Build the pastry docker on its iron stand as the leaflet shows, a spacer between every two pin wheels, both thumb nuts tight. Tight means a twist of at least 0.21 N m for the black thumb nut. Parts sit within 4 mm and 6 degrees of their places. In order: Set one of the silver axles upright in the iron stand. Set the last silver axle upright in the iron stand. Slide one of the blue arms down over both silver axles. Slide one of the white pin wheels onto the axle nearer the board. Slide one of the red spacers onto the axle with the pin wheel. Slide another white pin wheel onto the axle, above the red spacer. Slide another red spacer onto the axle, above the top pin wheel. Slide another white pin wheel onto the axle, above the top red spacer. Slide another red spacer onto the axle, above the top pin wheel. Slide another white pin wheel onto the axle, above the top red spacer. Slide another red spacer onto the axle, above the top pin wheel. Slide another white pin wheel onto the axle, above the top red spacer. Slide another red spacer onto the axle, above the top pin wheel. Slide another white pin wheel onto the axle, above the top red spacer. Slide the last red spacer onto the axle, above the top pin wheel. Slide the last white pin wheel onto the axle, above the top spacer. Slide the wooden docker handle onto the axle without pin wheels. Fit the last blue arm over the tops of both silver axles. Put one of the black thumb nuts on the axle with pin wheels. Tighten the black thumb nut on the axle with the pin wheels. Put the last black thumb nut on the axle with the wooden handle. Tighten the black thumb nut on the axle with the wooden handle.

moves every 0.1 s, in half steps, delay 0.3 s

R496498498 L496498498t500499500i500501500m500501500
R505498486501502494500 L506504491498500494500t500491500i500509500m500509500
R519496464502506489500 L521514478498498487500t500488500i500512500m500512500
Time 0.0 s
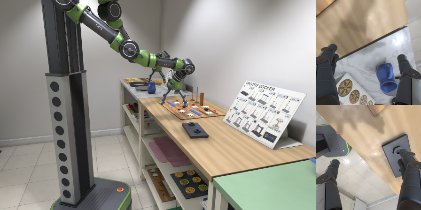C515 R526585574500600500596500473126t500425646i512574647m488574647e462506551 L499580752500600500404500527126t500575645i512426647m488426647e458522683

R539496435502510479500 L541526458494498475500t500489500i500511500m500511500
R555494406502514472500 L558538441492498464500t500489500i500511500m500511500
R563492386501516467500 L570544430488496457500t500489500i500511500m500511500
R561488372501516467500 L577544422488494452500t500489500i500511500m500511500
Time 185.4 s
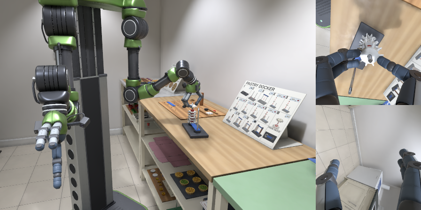C515 R445563357528545415515411457126t500425646i512574647m488574647e409569466 L552587558502600501586497551032t500526630i512477631m488476630e465572578

hold
hold
hold
L501498502t500498499i500501499m500502499
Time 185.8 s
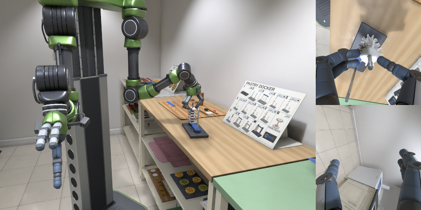C515 R444563357528545415515411457126t500425646i512574647m488574647e409569466 L552590558501600500586499551032t500526630i512477631m488476630e465572578

L501492502t500499500i500501500m500501500
L500474503t500502500i500498500m500498500
L500450503t500503500i500497500m500497500
L504422509500496500500t500504500i500496500m500496500
L511408519500490500500i500495500
L524430540498478501500i500497500
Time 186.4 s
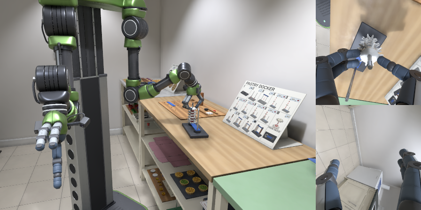C515 R445563357528545415515411457126t500425646i512574647m488574647e409569466 L552588558501600500586499551034t500527630i512476631m488475631e466572577

L536468560500466503500
L545504576498456501500
L550522583500452500500
L552528586500450500500
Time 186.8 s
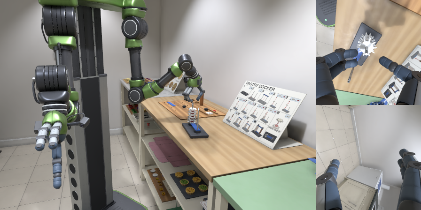C515 R445563357528545415515411457126t500425646i512574647m488574647e409569466 L555576561501600500583500556041t500530630i512471631m488472631e475572574

L552530586502450499500
L552532586500450500500
L551532584502450499500
L551532584500452500500
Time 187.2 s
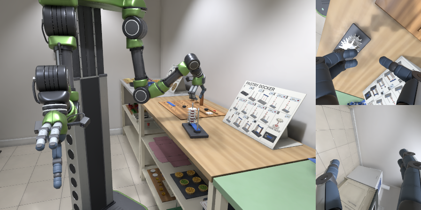C515 R445563357528545415515411457126t500425646i512574647m488574647e409569466 L563579574500600499565501576042t500530630i512471631m488471631e482571574

L551532584502452499500
L551532584502452499500
L551532584502450499500
L551532584500450500500
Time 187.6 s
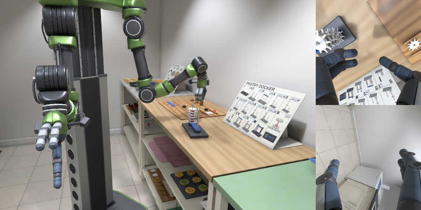C515 R445563357528545415515411457126t500425646i512574647m488574647e409569466 L571584587500600499543501590042t500530630i512471631m488471631e489570576

L551532584500450500500
L552530583500450500500
L551530584500452500500
L551530584502452499500
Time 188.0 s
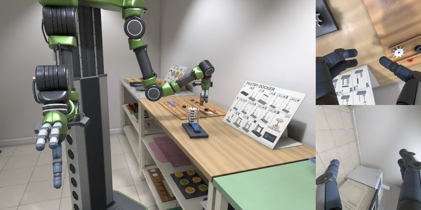C515 R445563357528545415515411457126t500425646i512574647m488574647e409569466 L579590600500600499517501599042t500530630i512471631m488471631e498567579

L551530584502452499500
L551530584502450499500
L551530584500450500500
L550532583499450498500
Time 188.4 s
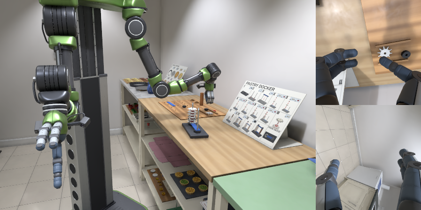C515 R445563357528545415515411457126t500425646i512574647m488574647e409569466 L588595613500600499491501600042t500530630i512471631m488471631e509563584

L550532583499452498500
L551532581500452497500
L547530579502454499500
L540532565502460499500
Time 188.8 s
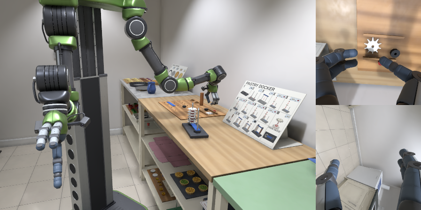C515 R445563357528545415515411457126t500425646i512574647m488574647e409569466 L597601627500600498461502592042t500530630i512471631m488471631e521555590

L529532551500470500500
L515524531500482500500
L506512515
hold
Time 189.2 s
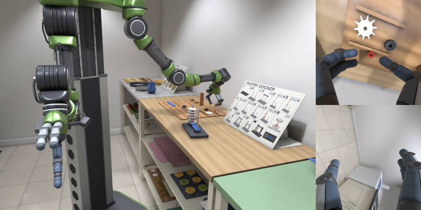C515 R445563357528545415515411457126t500425646i512574647m488574647e409569466 L604607639501600499441501581042t500530630i512471631m488471631e533544598

hold
hold
hold
hold
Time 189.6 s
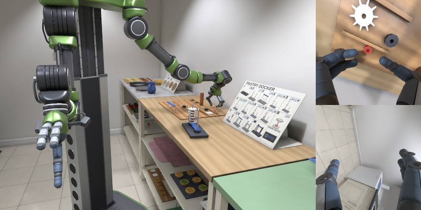C515 R445563357528545415515411457126t500425646i512574647m488574647e409569466 L606609641500600498438501579042t500530630i512471631m488471631e535541600

hold
L496498498
hold
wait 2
L497510500500502500500t500496500i500505500m500504500
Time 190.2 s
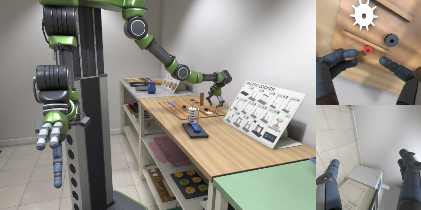C515 R445563357528545415515411457126t500425646i512574647m488574647e409569466 L605609640501600499438502579042t500530630i512471631m488471631e535541599

L500522500500504500500t500495500m500505500
L500532500500506500500t500495500i500505500m500505500
L500532500t500495500i500505500m500505500
L500528500500504497500t500495500i500505500m500505500
L497526500t500498499i500502499m500501500
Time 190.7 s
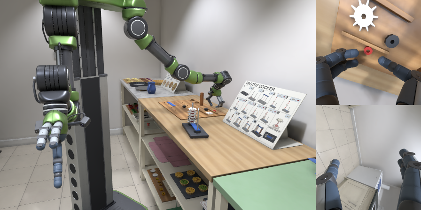C515 R445563357528545415515411457126t500425646i512574647m488574647e409569466 L605611640500600499439501579034t500526630i512475631m488475631e535540600

L497524500t500496498i500503499m500503499
L496522501500500500500t500499500i500501500m500501500
Lt500497499i500502499m500502499
L497506500t500501501i500500501m500500501
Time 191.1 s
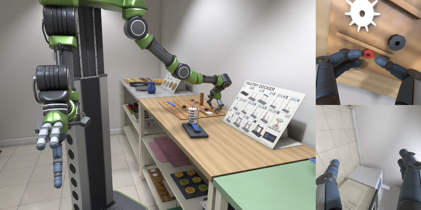C515 R445563357528545415515411457126t500425646i512574647m488574647e409569466 L606616640501600499441502581024t500521629i512480630m488479630e536540600

Lt500500501m500501500
Lt500501502
hold
Li500501499
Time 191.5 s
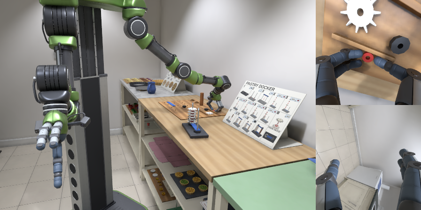C515 R445563357528545415515411457126t500425646i512574647m488574647e409569466 L606618641501600499441501581022t500519628i512480631m488481630e537538600

Lt500496501i500506499m500505500
hold
Lt500496500i500505500m500505500
Lt500501500i500499500m500505500
Li500499500m500505500
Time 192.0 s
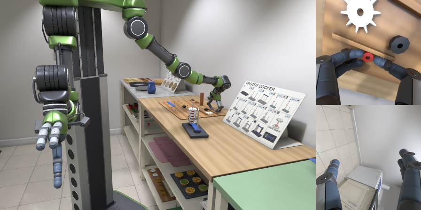C515 R445563357528545415515411457126t500425646i512574647m488574647e409569466 L606618641501600499441501581015t500517629i512484631m488484630e537538600

Lm500505500
Lm500505500
Lm500505500
Lt500501501m500505500
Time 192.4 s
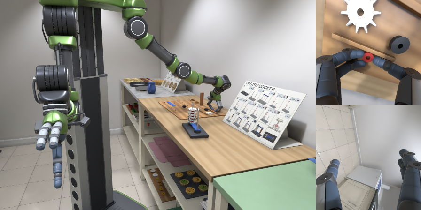C515 R445563357528545415515411457126t500425646i512574647m488574647e409569466 L606618641501600499441501581014t500517629i512483631m488490630e537538600

Lt500499500i500502499m500500499
Lt500497499i500503499m500500499
hold
Lt500497499i500503499m500502499
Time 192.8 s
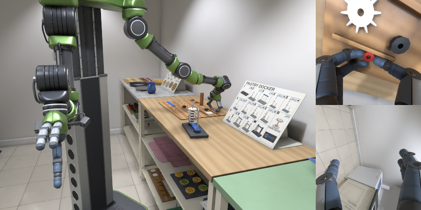C515 R445563357528545415515411457126t500425646i512574647m488574647e409569466 L606618641501600499441501581011t500517629i512484631m488494631e537538600

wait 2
L501498502
L504496505i500504499
L507496507
L507496507
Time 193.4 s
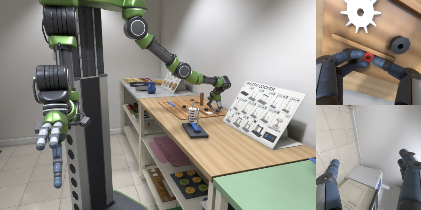C515 R445563357528545415515411457126t500425646i512574647m488574647e409569466 L606618641501600499441502581009t500516628i512484630m488494630e537538600

hold
hold
L498498501
hold
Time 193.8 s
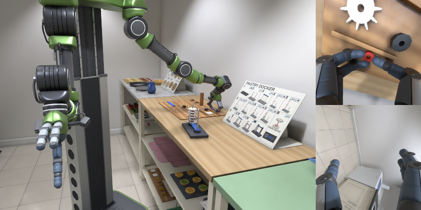C515 R445563357528545415515411457126t500425646i512574647m488574647e409569466 L607618641501600499441502581009t500516628i512485631m488495630e539535601

hold
hold
Lt500498500i500502499
Lt500499500i500501500m500501500
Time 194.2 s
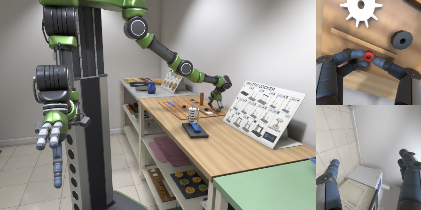C515 R445563357528545415515411457126t500425646i512574647m488574647e409569466 L608618642501600499441502581009t500516628i512485631m488495630e540534601

Lt500502500i500498500m500498500
Lt500503500i500497500m500497500
Lt500504500i500496500m500495500
Lt500506500i500495499m500490500
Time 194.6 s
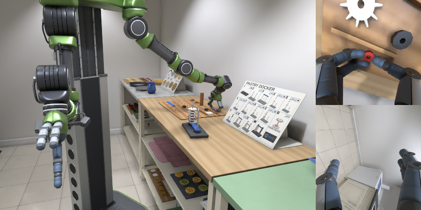C515 R445563357528545415515411457126t500425646i512574647m488574647e409569466 L608618642501600499441502581010t500516629i512484631m488495630e540534601

Lt500507501i500498500m500488501
Lt500506501i500499500
Lt500505501
Lt500504501
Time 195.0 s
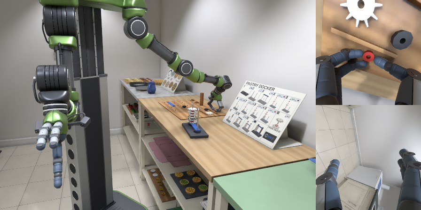C515 R445563357528545415515411457126t500425646i512574647m488574647e409569466 L608618642501600499441502581021t500521628i512480631m488487630e540534601

Lm500499500
hold
Lt500501502
L494498499
L492500496
L489502495t500500501
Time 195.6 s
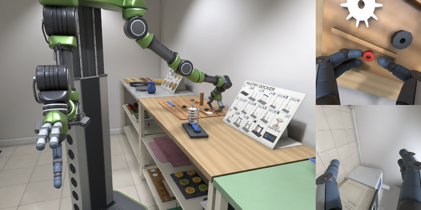C515 R445563357528545415515411457126t500425646i512574647m488574647e409569466 L608618642501600499441501581029t500526629i512479631m488480631e540534601

L489504495
hold
hold
L496504498t500500501
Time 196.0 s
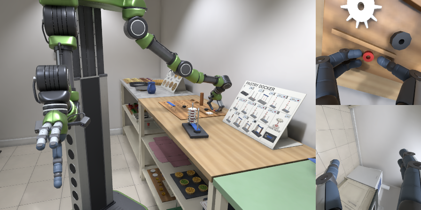C515 R445563357528545415515411457126t500425646i512574647m488574647e409569466 L607617641501600499441501581029t500525630i512479631m488480631e539536601

hold
hold
hold
Lt500496500i500504500m500504500
Lt500495500i500505500m500505500
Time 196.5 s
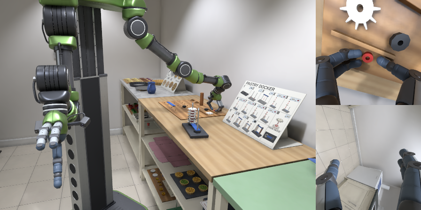C515 R445563357528545415515411457126t500425646i512574647m488574647e409569466 L607617641501600499441501581028t500525630i512479631m488480631e538536601

Lt500495500i500505500m500505500
Lt500495500i500505500m500505500
Lt500495500i500505500m500505500
Lt500495500i500505500m500505500
Lt500499500i500501499m500500499
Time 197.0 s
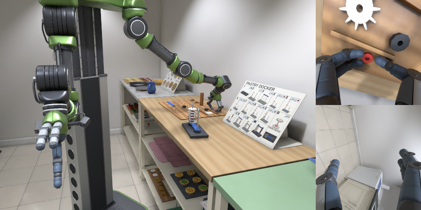C515 R445563357528545415515411457126t500425646i512574647m488574647e409569466 L606618641501600499441501581018t500520629i512484631m488485631e538536601

Lt500498498i500502498m500502498
Lt500496498i500503498m500503498
hold
hold
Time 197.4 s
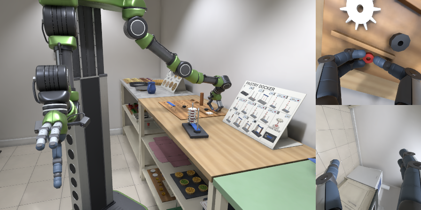C515 R445563357528545415515411457126t500425646i512574647m488574647e409569466 L607618641501600499441501581014t500518629i512486631m488487630e538536601

L497490500t500497499
L498476497500502500500
L492452489500508500500
L481432474502514499500
L465430451502528499500
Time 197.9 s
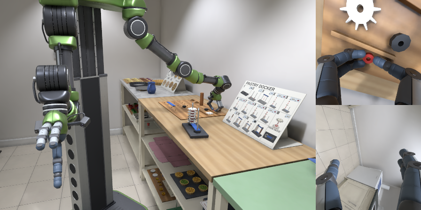C515 R445563357528545415515411457126t500425646i512574647m488574647e409569466 L607617641501600499441502581014t500518629i512486631m488487630e538537601

L450436430502538499500
L440446417500548500500
L437450412500552500500
L436454411501552502500
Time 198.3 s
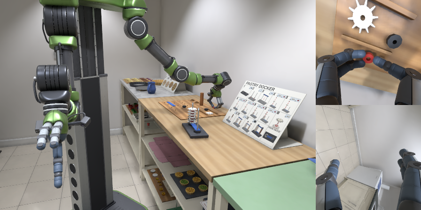C515 R445563357528545415515411457126t500425646i512574647m488574647e409569466 L604608637501600499448501586013t500518629i512486631m488487630e528548595

L437454410503554500500
L437456410503552500500
L437454410500554500500
L436456411500552500500
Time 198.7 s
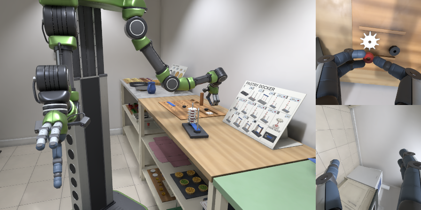C515 R445563357528545415515411457126t500425646i512574647m488574647e409569466 L595601623501600500473501596013t500518629i512486631m488487630e514560586

L437456412500554500500
L439456411501552502500
L440456413501552502500
L439456411501552502500
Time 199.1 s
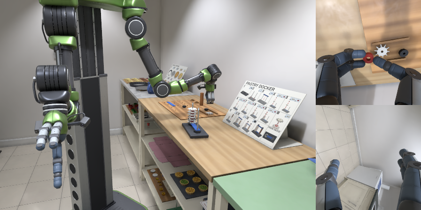C515 R445563357528545415515411457126t500425646i512574647m488574647e409569466 L584593607502600500505500600013t500518629i512486631m488487630e501566580

L439456411502552499500
L439456411500552500500
L440456413500552500500
L438456414500552500500
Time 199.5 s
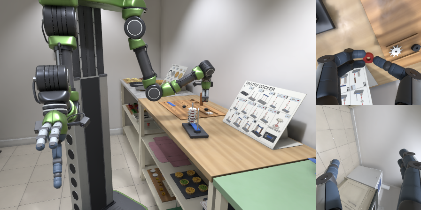C515 R445563357528545415515411457126t500425646i512574647m488574647e409569466 L575586593501600501534498594013t500518629i512486631m488487630e491569576

L438456414500554500500
L440456413500554500500
L440458413501554502500
L439468411501552502500
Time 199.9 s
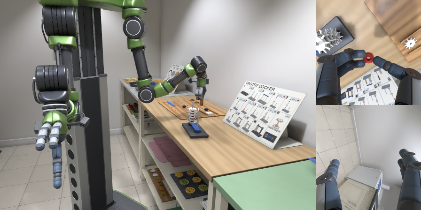C515 R445563357528545415515411457126t500425646i512574647m488574647e409569466 L565579579502600502559497581013t500518629i512486631m488487630e482571574

L441484414500550500500
L452510433500540500500
L468530456500526500500
L483532480498514501500
